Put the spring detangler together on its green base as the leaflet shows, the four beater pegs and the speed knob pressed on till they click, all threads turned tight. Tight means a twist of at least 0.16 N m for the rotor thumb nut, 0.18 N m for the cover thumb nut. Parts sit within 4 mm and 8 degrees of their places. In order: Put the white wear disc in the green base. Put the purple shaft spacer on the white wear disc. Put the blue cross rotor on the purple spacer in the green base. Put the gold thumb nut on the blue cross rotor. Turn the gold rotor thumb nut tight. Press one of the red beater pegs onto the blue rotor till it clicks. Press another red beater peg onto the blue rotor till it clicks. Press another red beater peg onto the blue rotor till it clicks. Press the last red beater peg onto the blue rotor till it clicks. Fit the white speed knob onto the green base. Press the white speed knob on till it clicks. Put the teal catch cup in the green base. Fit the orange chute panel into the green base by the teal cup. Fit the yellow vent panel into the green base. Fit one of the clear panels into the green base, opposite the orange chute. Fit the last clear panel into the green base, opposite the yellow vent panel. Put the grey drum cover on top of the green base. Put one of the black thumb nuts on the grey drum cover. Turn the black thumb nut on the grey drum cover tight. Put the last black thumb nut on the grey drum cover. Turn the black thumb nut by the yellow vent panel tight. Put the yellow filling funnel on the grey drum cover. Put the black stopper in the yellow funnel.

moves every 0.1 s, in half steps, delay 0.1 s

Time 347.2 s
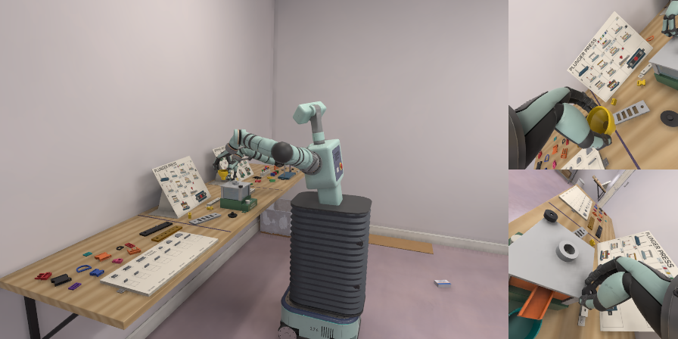C513 R464628774500600500429500430020t513522605i520553606m505556606e542608821 L459594683500600500592500461048t512491604i520431605m506430606e528558617

Ri499498500m500497499
Rt501512498i498495498m500492498
Rt502520494i498492496m500488496
Rt502524492i498489495m499486495
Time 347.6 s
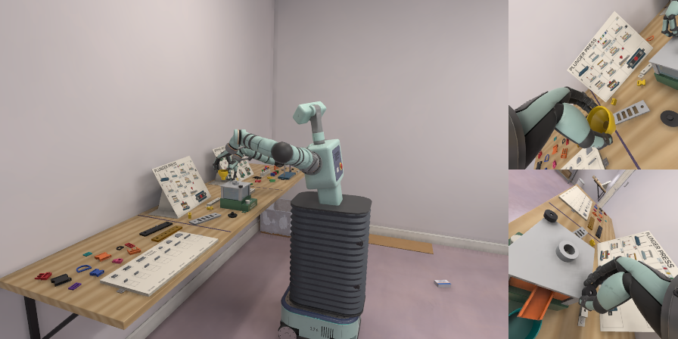C513 R464628774500600500429500430018t513522604i520550606m505556606e542608821 L459594683500600500592500461048t514491605i520431605m505430605e528558617

R504496502500506500500t501521493i498491496m499487495
R502496501500534500500 Lt500488499
R502496501500564500500
R501496503500578500500t503523491i498491497m500485494
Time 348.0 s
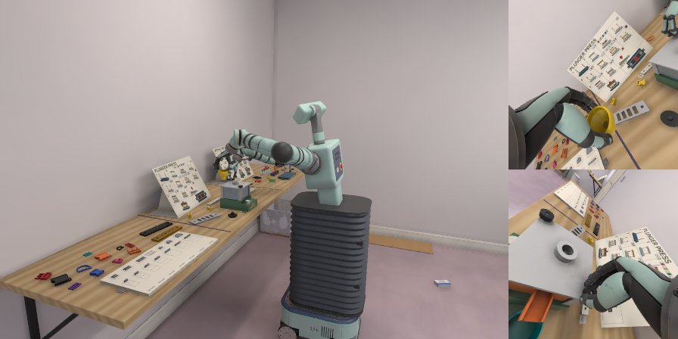C513 R464628774500600500422500438014t512525604i520548605m504555606e543608822 L459594683500600500592500461048t514491605i520431605m505430605e528558617

R498496504500582500500t505525490i498490496m500483493e495500488
R500496504500584500500t506528487i498489495m500481491
R499496506500584500500t506528488
R499496506502584501500i498489495m498479490
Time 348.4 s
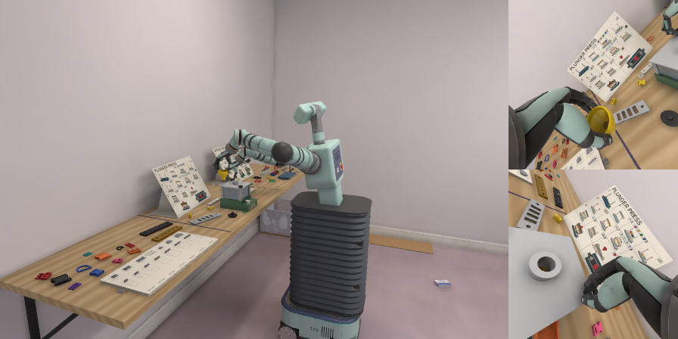C513 R464628773501600499400501493013t510526604i519546604m506556606e542608820 L459594683500600501592500461048t513491605i520431605m505430605e528558617

R500496509502584501500t508528487i498490496
R502496510502582501500 Lt499488499
R504496511503582499500t510529487i498492497m498478490e473466446
R504496509501584498500e469438451
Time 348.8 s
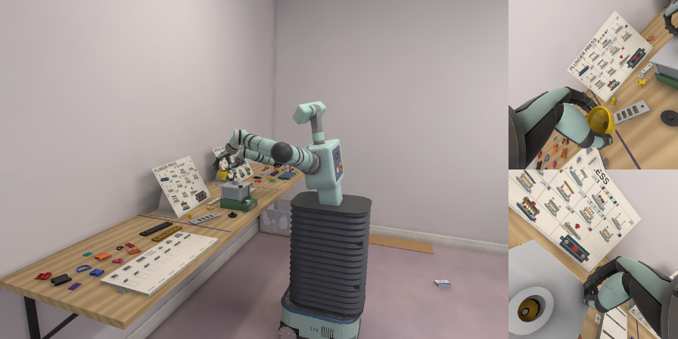C513 R463628773500600499414500551012t508526603i520544604m505557606e537606810 L459594683500600501592500461048t513491605i520431605m505430605e528558617

R506496510502580501500t512528488m500477489e473428451
R506494510502550501500e484452465
R506494510502520501500e495480484
Rt501525488i497491496m495478491
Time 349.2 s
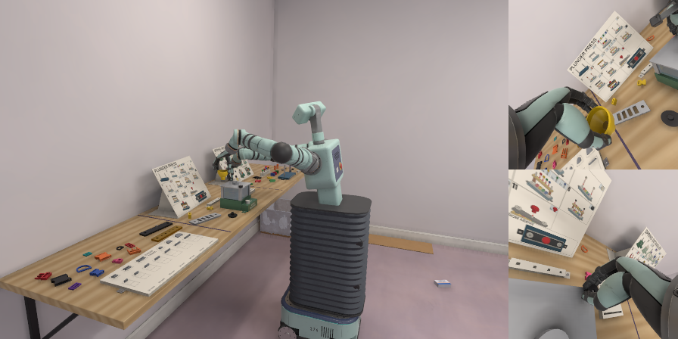C513 R462629773500600500450500587006t515531603i520542603m509557607e532594802 L459594683500600501592500461048t512491604i520431605m505430605e528558617

Ri497490496
R510494503t496517491i497489495
R512494499500500500500m500480491
Ri498487494
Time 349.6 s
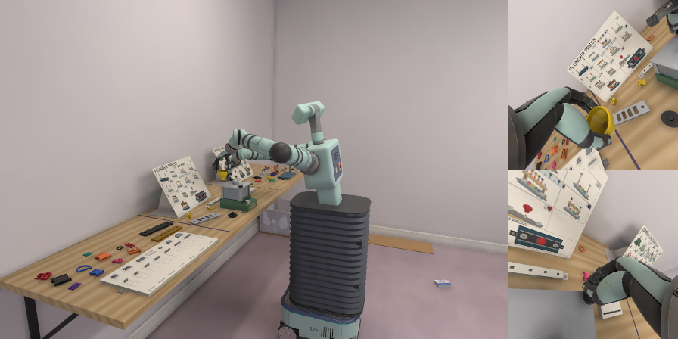C513 R461628775499600501452499588000t521541600i518544604m501551606e532593801 L459594684500600500592500461048t512491604i520431605m505430605e529558617

Ri499486494
Rt497514492
Rt496508496i499490496m501486493
Rt493492502i501504499m501498497
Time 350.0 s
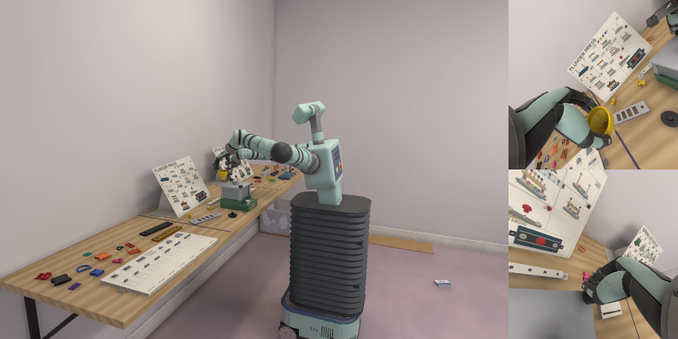C513 R461628775499600501452499588000t523541600i519545605m504552606e532593801 L459594683500600500592500461048t512491604i520431605m505430605e529558617

Rt491477504i501516501m501509499
Rt491474504m501511499 Lt502488499
Rt489469505i500514501m501511500
Rt487468504m500505500
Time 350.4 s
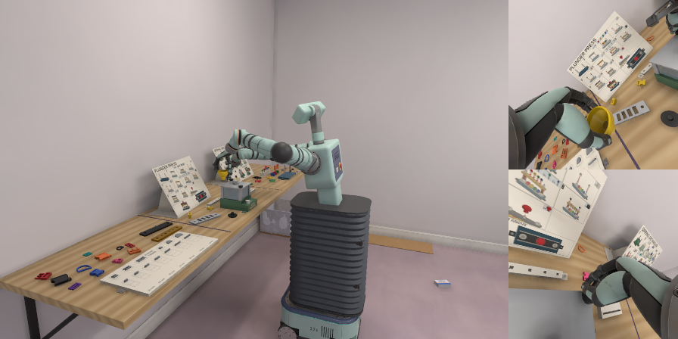C513 R461628775499600501452499588008t523537599i520556606m505558605e532593801 L459594683500600500592500461048t512491604i520431605m505430605e529558617

Rt493486501m500501500
Rt498501500i500500499
Rt501507500
Rt502507500
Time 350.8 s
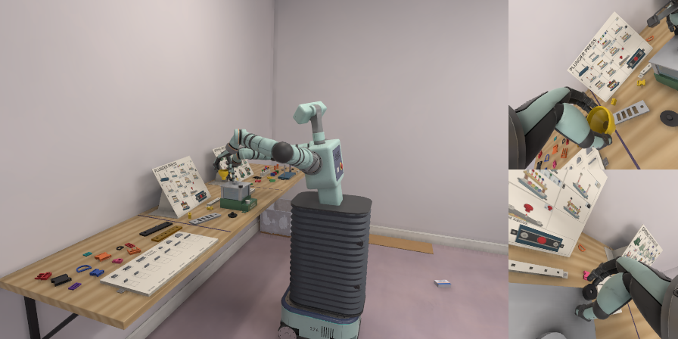C513 R462628774499600501452499588042t511509604i520563606m505563605e532593801 L459594683500600500592500461048t512491604i520431605m505430605e528558617

hold
hold
hold
hold
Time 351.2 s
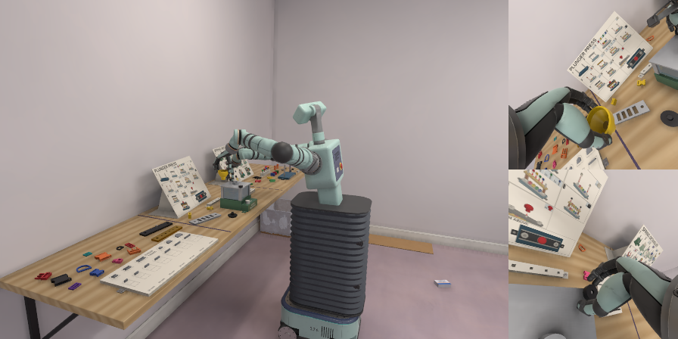C513 R462628774499600501452499588035t512515604i520562605m505563605e532593801 L459594683500600500592500461048t512491604i520431605m505430605e528558617

hold
R504498502498500499500
R505496503
R505496503
hold
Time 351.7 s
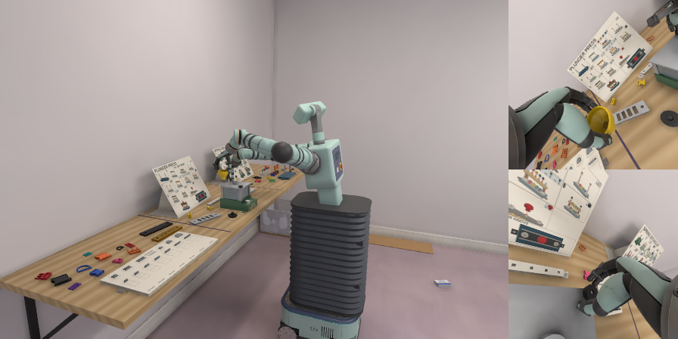C513 R462628774500600500452500588035t512515604i520562605m505563605e532593801 L459594683500600500592500461048t512491604i520431605m505430605e528558617

hold
R506496501500466500500
R508496502500432500500
R509496504500420500500
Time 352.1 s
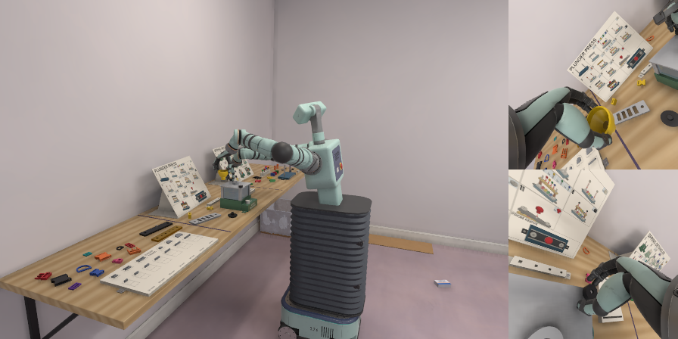C513 R463628774500600500437500578035t512515604i520562605m506563605e533594804 L459594683500600501592500461048t512491604i520431605m505430605e528558617

R508496502500418500500
R506498501500418500500
R504498500497418501500
R504496500497418501500
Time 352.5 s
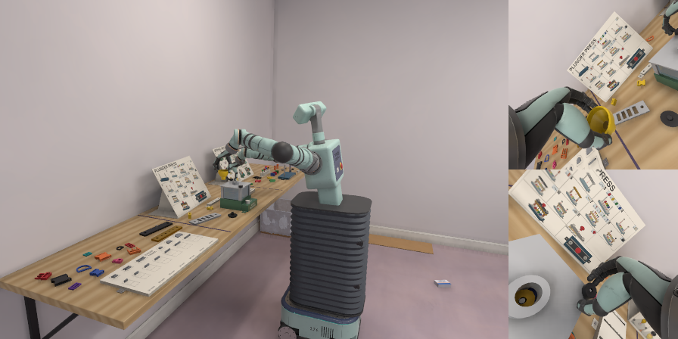C513 R464628774500600501404500528035t512515604i520562605m506563605e538599818 L459594683500600500592500461048t512491604i520431605m505430605e528558617

R505496503497418501500
R505496503498418499500
R505496503498418499500
R504496502499420502500
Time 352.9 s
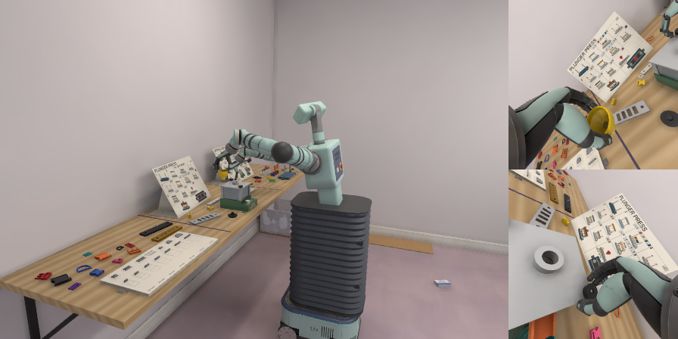C513 R464628774501600501406501467035t512515604i520562605m506563605e542602826 L459594683500600500592500461048t512491604i520431605m505430605e528558617

R504496502497426501500
R504496502497454501500
R504496502499482502500 Lt500488499m501505500
hold
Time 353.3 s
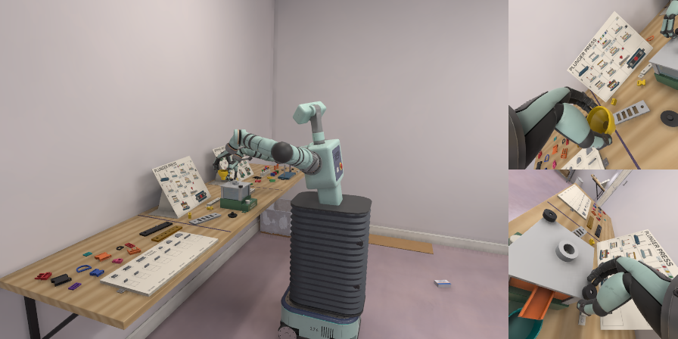C513 R464628774500600500429500430035t512515604i520562605m506563605e542603825 L459594683500600500592500461048t512491604i520431605m505430605e528558617

hold
R502498501
R499498502t500502500i500498500m500497500
Rt500504500i500496500m500495500
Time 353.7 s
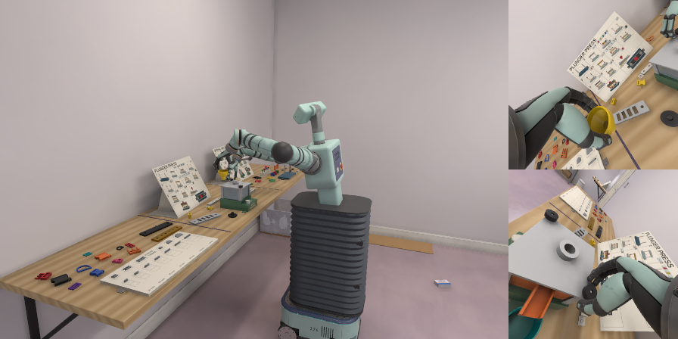C513 R464628774500600500429500429035t512515604i520562605m506563605e542603825 L459594683500600500592500461048t512491604i520431605m506430606e528558617

hold
Rt500504500i500496500m500495500
Rt500503500i500496500m500495500
Rt500503500i500496500m500495500
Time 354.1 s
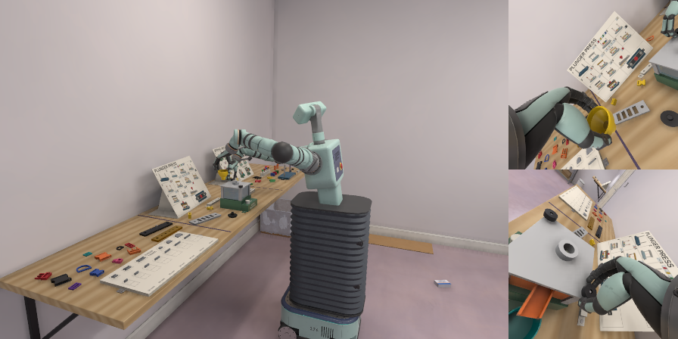C513 R464628774500600500429500429026t513519604i520558605m506557605e542603825 L459594683500600500592500461048t512491604i520431605m506430606e528558617

Rt500503500i500496500m499500500
Rt500504500i500496500m500501499
Rt500499500i500496500
hold
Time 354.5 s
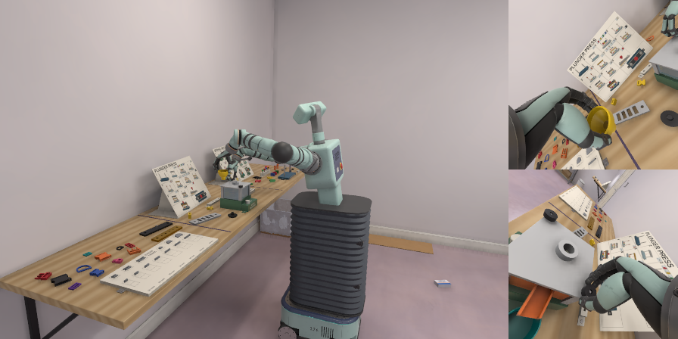C513 R464628774500600500429500429021t513521604i520553605m505557605e542603825 L459594683500600500592500461048t512491604i520431605m506430606e528558617

Rt501511497i499496498m500494498
Rt502521494i499492497m499489497
R504496502500506500500t501514496i499495498m500493498
R502496501500536500500t501516496i499494498m500492498 Lt502488499m499505499
R500496500500566500500t502518494i498492497m500490496
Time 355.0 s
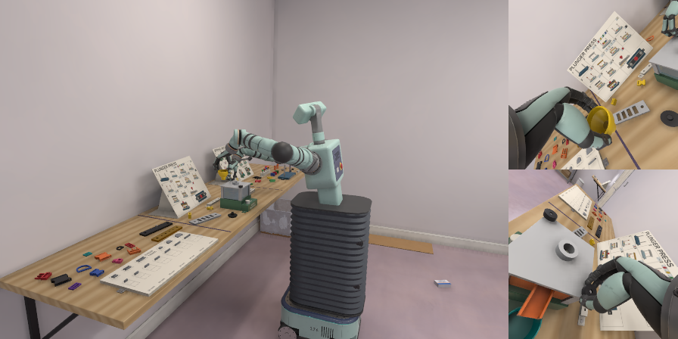C513 R464628774500600500428500431018t513523604i520552605m505556605e542603825 L459594683500600500592500461048t512491604i520431605m506430606e528558617

R502496501500578500500t502521493i498491497m499489496
R501496503500582500500t503523492i498491497m499487495
R497496505500582500500t504524490i498490496m499485493
R496496507500582500500t506525489m499484493
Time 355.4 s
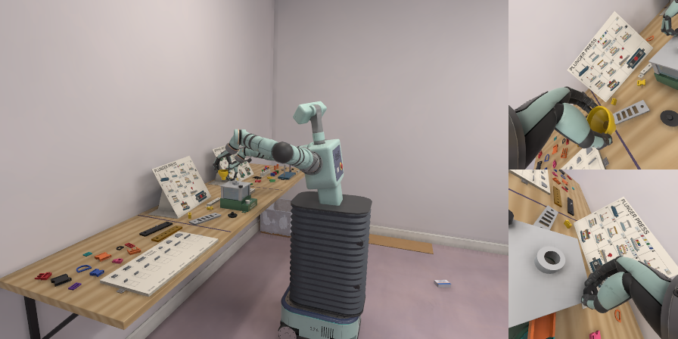C513 R464628773500600500401500485015t509525604i520549604m506556605e541600825 L459594683500600501592500461048t513491605i520431605m505430606e528558617

R498496508502584501500t508526489
R499496511502584501500t511526489i499493497
R498496513503584499500t514526489i499495498m497482492
R501496516503584499500t507525489i499495498m496479490
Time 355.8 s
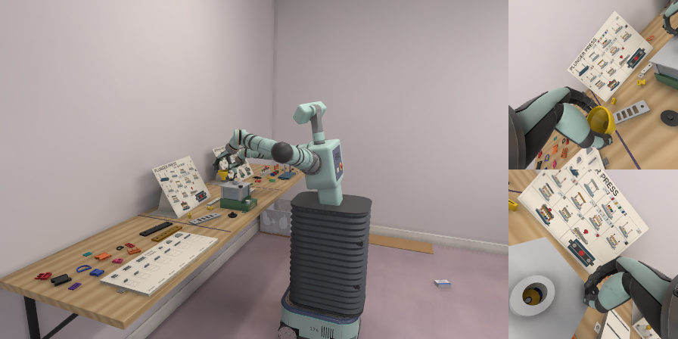C513 R463628772500600499410501545009t513529603i519544602m508557605e536596815 L459594682500600501592500461048t513491605i520431605m505430606e528558617

R505496516503584499500t500517492i499496499m496478489
R512494512502578501500t497513494i499491497m499484494
R515494505502548501500t496512494
R515494501503518499500t495513494i498488496m498486495
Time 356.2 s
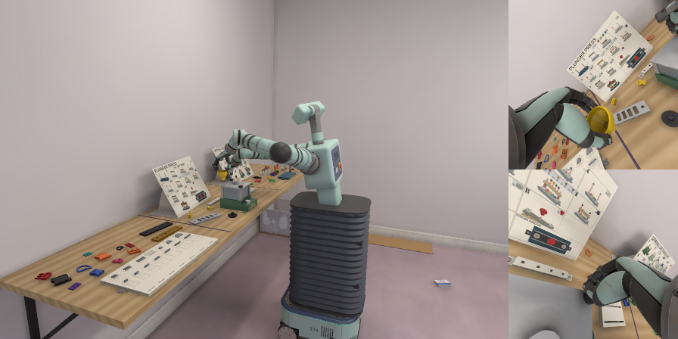C513 R461629775500600499445501584000t522541599i519546604m506551604e532593805 L458594684500600500592500461048t513491605i520431605m505430606e528558617

Rt495514493m499484493
Rt495514493i496487495m499483493
R508494502500500500500t495515492 Lt500488499
R508494502i497486494
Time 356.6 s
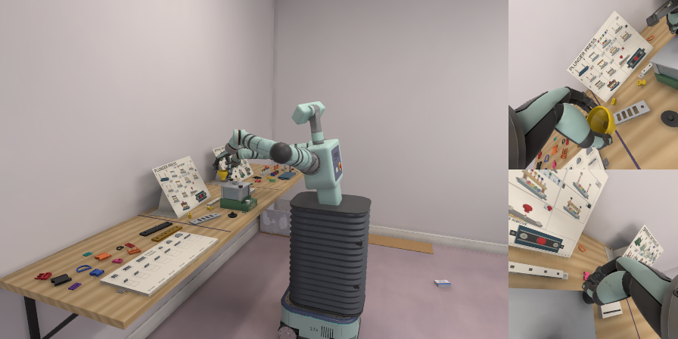C513 R461628775500600500452500588000t522541600i519546605m508552605e532592802 L459594683500600500592500461048t513491605i520431605m505430606e529558617

Rm497484493
Rt496516491m498484492
Rt497515492i500486494
Rt496508495i501490495m500489494
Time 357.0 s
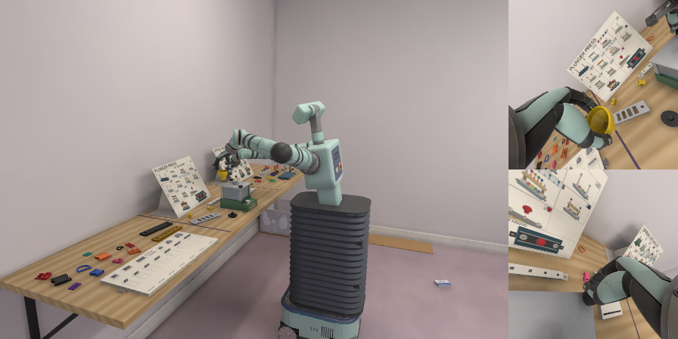C513 R461628775499600500452499588000t520542600i516546605m505550605e532591802 L459594683500600500592500461048t512491604i520431605m505430606e529558617

Rt494492502i503502499m498500498
Rt492476505i502514501m499510500
Rt492473505i502516501m500513500
Rt490468505m499513500
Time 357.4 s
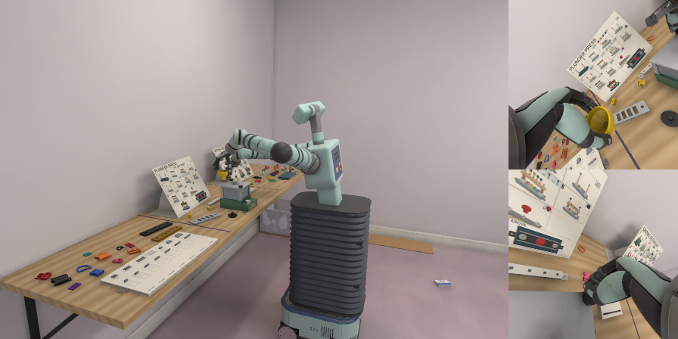C513 R461628775499600500452499588000t521542599i519551605m506552605e532592802 L459594683500600500592500461048t512491604i520431605m505430606e529558617

Rt487466504m499506500
Rt486465503
Rt489479500i501500500
Rt499502501
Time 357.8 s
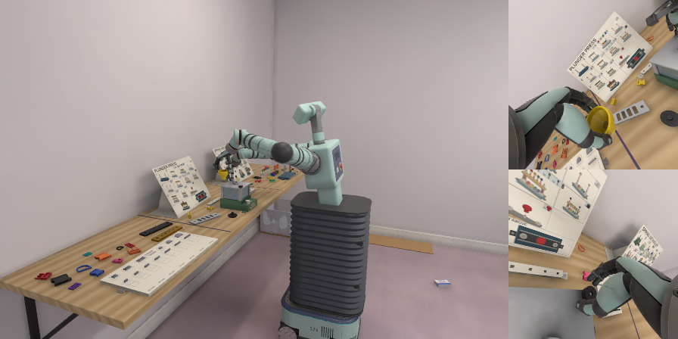C513 R462628775499600500452500588041t512510604i520563606m506563605e532592802 L459594683500600501592500461048t512491604i520431605m505430606e529558617

Rt503511501
Rt505512501
Rt503508500
hold
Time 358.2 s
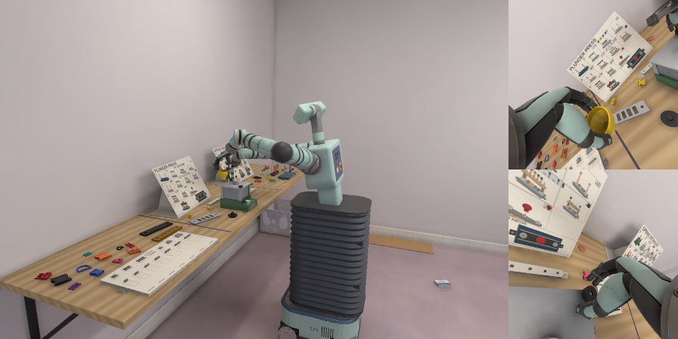C513 R462628775500600500452500588038t511512605i521563606m506563605e532592801 L459594683500600500592500461048t512491604i520431605m505430606e528558617

hold
hold
R506476501e497480501 L507500521
R511456501e496462507 L511504546
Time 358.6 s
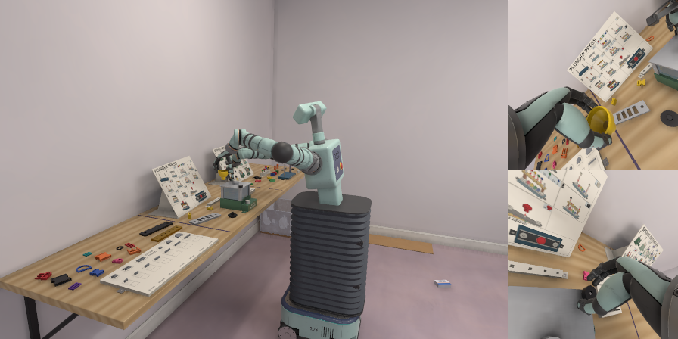C513 R462628775500600500452500588034t512516604i521563606m506563605e532592801 L459594683500600500592500461048t512491604i520431605m505430606e528558617

R515448510e499462515 L516510571
R520450519500498500500e503468526 L520514590
R529462532500494500500e510468547 L520514599
R539476546498492499500e520470568 L521514602
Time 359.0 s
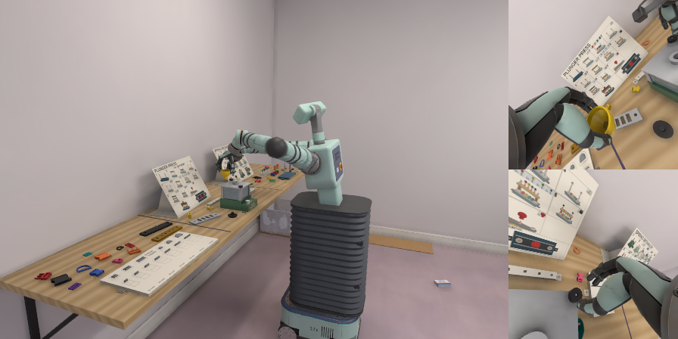C513 R464619777499600500451499587034t512516604i521563606m506563605e532584806 L462597697500600500592500461048t512491604i520431605m505430606e521553624

R552482562498490499500e532466585 L523516603
R564484574501488498500 L522516600
R569484581501488498500 L522516600
R569484581499488497500 L521516602
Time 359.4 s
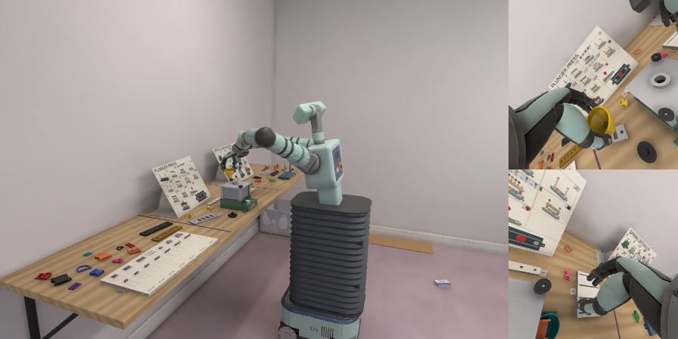C513 R474615789499600500445499583034t512516604i521563606m506563605e539577825 L465601719500600500592500462048t512491604i520431605m505430606e509544640

R567484580499488497500 L521514602
R567484580499488497500e569512577 L521514597
R567484580501488498500e577518574 L517514587
R566484582501488498500 L515514574
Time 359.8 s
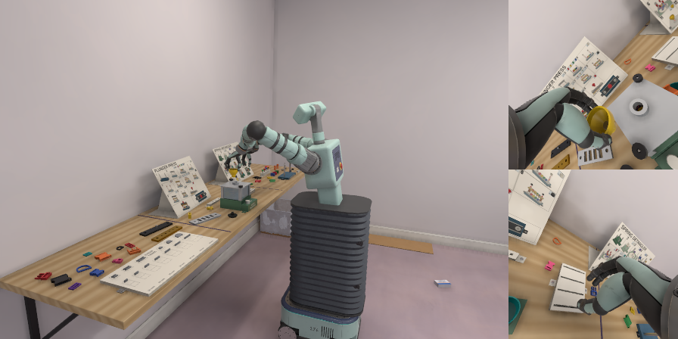C513 R491612809499600500436500577034t512516604i521563606m506563605e558578848 L470606744500600500592500461048t512491604i520431605m505430606e499539665

R567484580501488498500 L512520557502502501500e487500567
R568484579501488498500 L509528540e487510554
R567484580501488498500 L505530521e488516534
R566484579499488497500 L502528505e489516517
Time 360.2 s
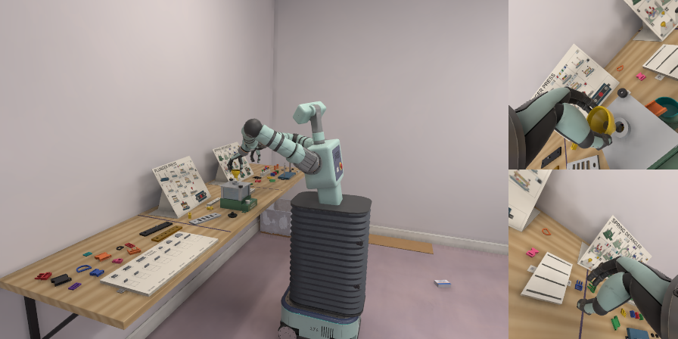C513 R503609825499600500430499572034t512516604i521563606m506563605e574579858 L472611755500600500592500461048t512491604i520431605m505430606e497539675

R566484578500488500500e608508529 L501514498500500500500e492512507
R566484578500486500500e611502519 L502502496
R566484579501488498500e611488510
R565484577501490498500
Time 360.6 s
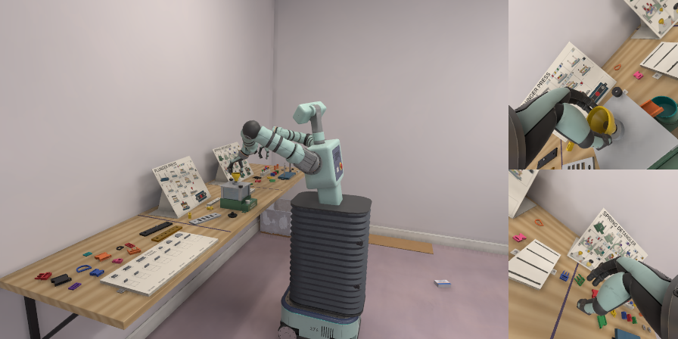C513 R517606842499600499423500564034t512516604i521563606m506563605e599579865 L472615756500600500592500461048t512491604i520431605m505430606e496541677

R558486567501490498500
R548486555500490500500
R534488539500494500500
R523490525500496500500
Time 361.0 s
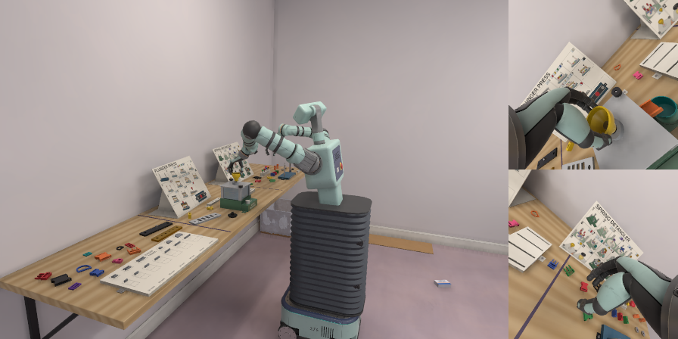C513 R530604858500600499418500558034t512516604i521563606m506563605e622568862 L472615756500600500592500461048t512491604i520431605m505430606e496542677

R513494511
R505496503
R503498499
hold
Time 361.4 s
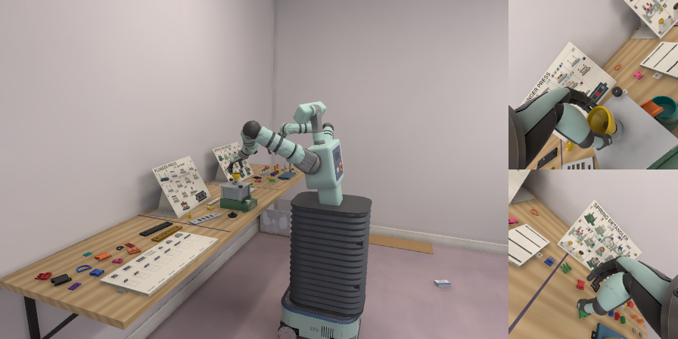C513 R532603861500600499417500556034t512516604i521563606m506563605e626560859 L472615756500600500592500461048t512491604i520431605m505430606e496542677

hold
hold
R503496495 L500498496
R504496493 L498498495
L500498496
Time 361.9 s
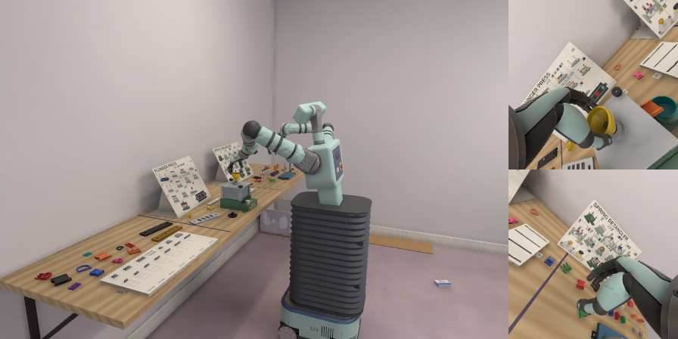C513 R532603861500600499417500556034t512516604i521563606m506563605e626561859 L472615756500600500592500461048t512491604i520431605m505430606e496542677

hold
hold
L499498497
L498500499
L498502499t499488499m501505499
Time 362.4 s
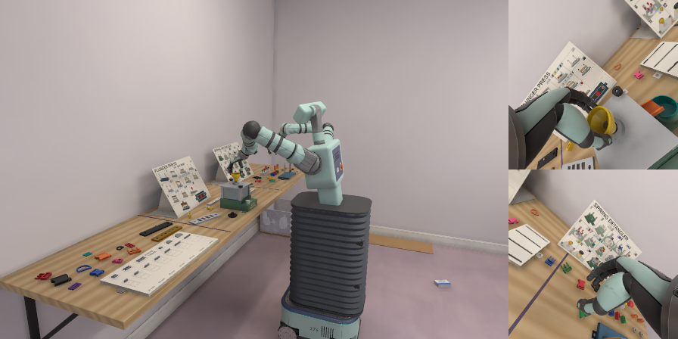C513 R533603861500600499417500556034t512516604i521563606m506563605e626560859 L472615756500600500592500461048t512491604i520431605m505430606e495542677

L501504498
L502502496
L502502496
L502504496
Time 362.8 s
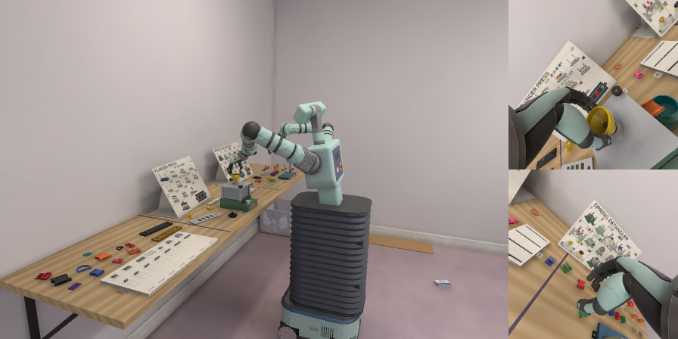C513 R533603861500600499417500556034t512516604i521563606m506563605e626561859 L471616756500600500592500461048t511491604i520431605m506430606e495543677

L502504496t502489499
hold
L501498498
hold
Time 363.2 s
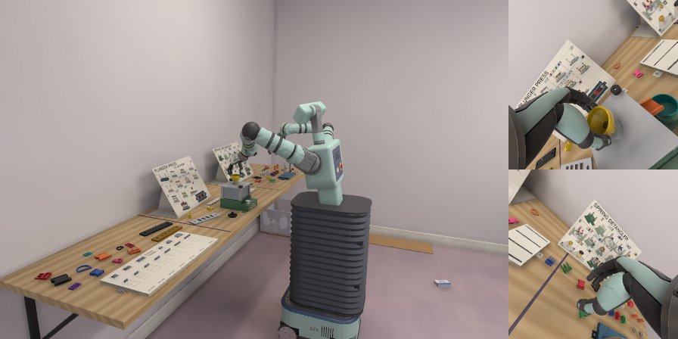C513 R533603861500600499417500556034t512516604i521563606m506563605e626561859 L471617756500600500592500461048t511491604i520431605m506430605e495543678

hold
hold
L502502496
L502506496
L501508498
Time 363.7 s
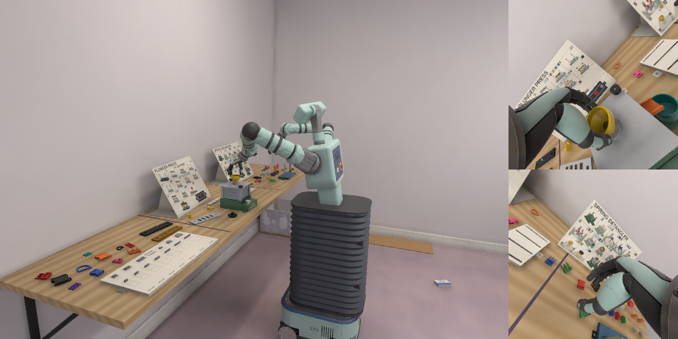C513 R533603861500600499417500556034t512516604i521563606m506563605e626560859 L471618756500600500592500461048t512491604i520431605m506430605e495543678

L501508498
L502506496
L502504496t502488499
L501502498
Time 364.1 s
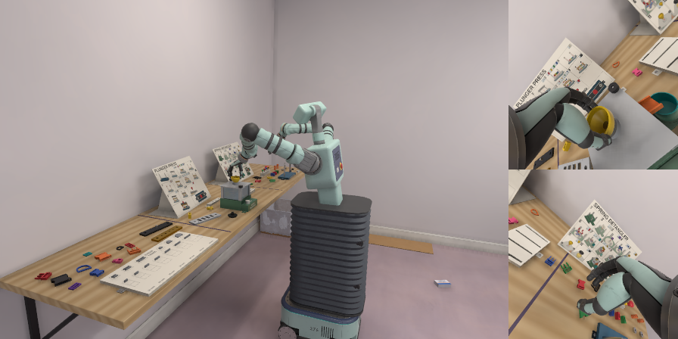C513 R533603861500600499417500556034t512516604i521563606m506563605e626561859 L471620756500600500592500461048t512491604i520431605m506430605e494545678

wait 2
Lt501491500i500505500m500504500
Lt500497500i500502500m500501500
Lt500501500i500499500m500499500
Lt500501500i500498500m500499500
Lt500502500i500498500m500498500
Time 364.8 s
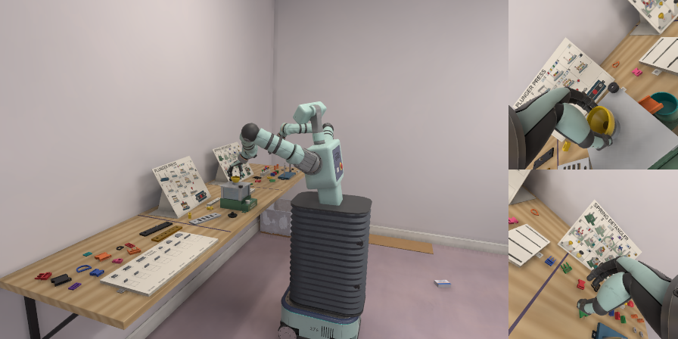C513 R533603861500600499417500556034t512516604i521563606m506563605e626561859 L471621756500600500592500461051t512493605i520430605m506429606e494545678

Lt500502500i500497500m500497500
Lt500506500i500494500m500494500
Li500494500
hold
Li500498500
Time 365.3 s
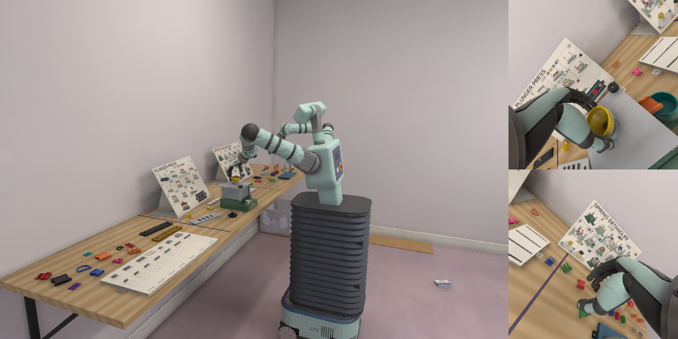C513 R533603861500600499417500556034t512516604i521563606m506563605e626561859 L471621756500600500592500461061t512497605i520425605m506424606e494545678

L502494496t501501500
L502478496
L500460496
L501448485500506500500
